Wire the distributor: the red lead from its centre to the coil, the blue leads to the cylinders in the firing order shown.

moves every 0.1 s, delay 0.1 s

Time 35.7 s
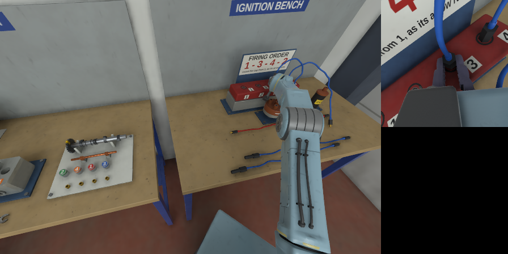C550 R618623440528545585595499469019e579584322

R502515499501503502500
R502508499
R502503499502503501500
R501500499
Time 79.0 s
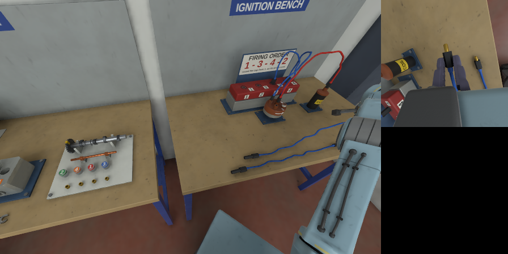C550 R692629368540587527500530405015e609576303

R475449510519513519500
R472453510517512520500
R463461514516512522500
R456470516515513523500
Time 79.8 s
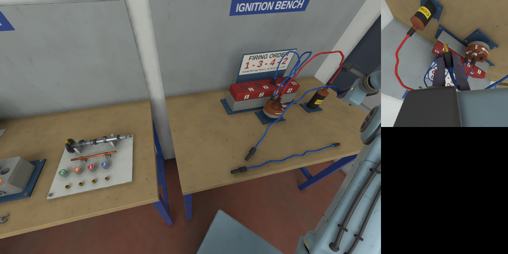C550 R658600381503579561438549439015e600554293

R445508518509510527500
R446512518508509527500
R448518517507508528500
R452523515505507527500
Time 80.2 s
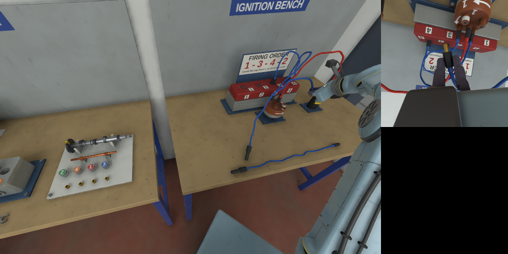C550 R635604389483568572415526455015e593549292

R457529514504505522500
R461533512503504516500
R473528508501502509500
R482520505
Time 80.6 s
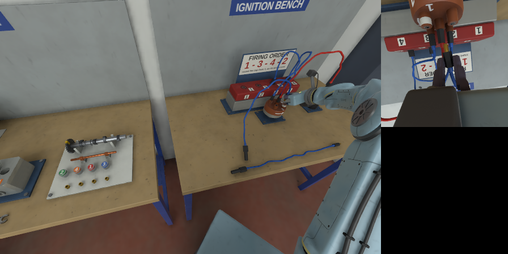C550 R617617395470557577407502463015e592550294

R492510502
hold
hold
hold
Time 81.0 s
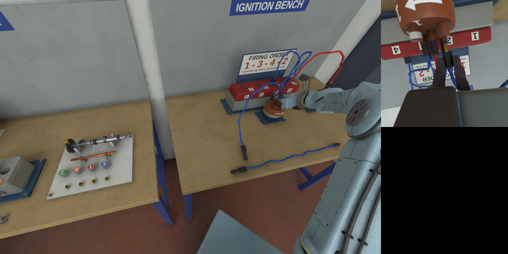C550 R613621396470556577407501463015e592552296

hold
R500500500
hold
hold
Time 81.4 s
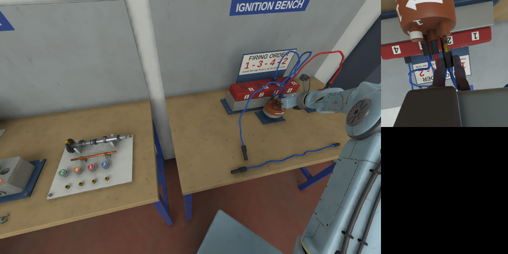C550 R613621396470556577407501463015e592552295

R500503500500501501500
R499507501499502502500
R499509501499501502500
R499510500
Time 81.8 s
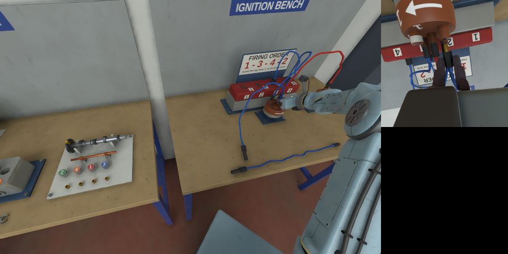C550 R613622396470557577407499464015e592552296

R501510500
R500510500
R500512500
R500515501498500499500
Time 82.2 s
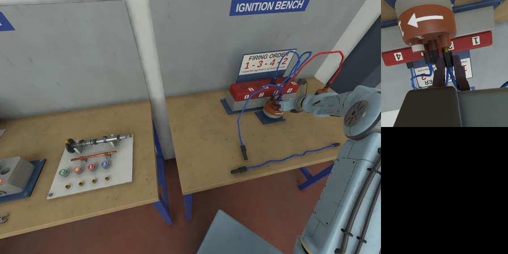C550 R613626396469556577407498464015e594554297

R500516501
R500520501497500498500
R500518501
hold
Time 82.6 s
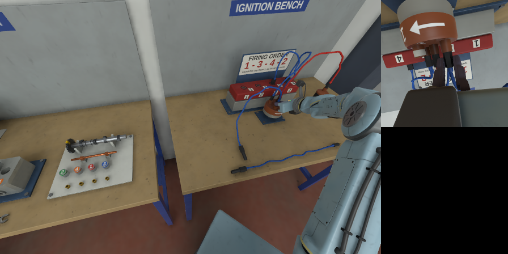C550 R613628397470556577407499464015e594555298

R500514500497500499500
R500508500498500500500
R500503500
R500499500499500500500
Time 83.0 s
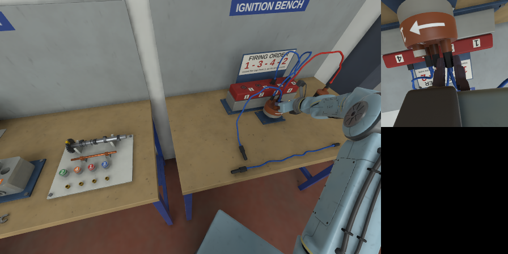C550 R613627396470556577407499464015e594555297

R500498500
R500497500
hold
hold
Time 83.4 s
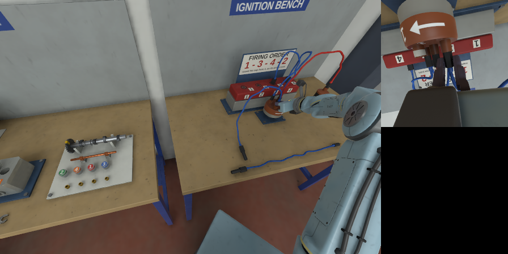C550 R613627396470556577407498464015e594555297

hold
R500497500500500501510
R500497500500500501509
hold
R499502500500500500500
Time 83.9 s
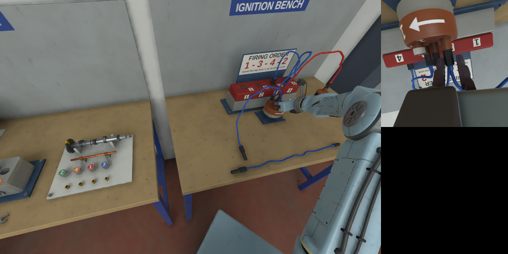C550 R613626396469556577407498464025e594554297

R500503500
R501503500
R502503500
hold
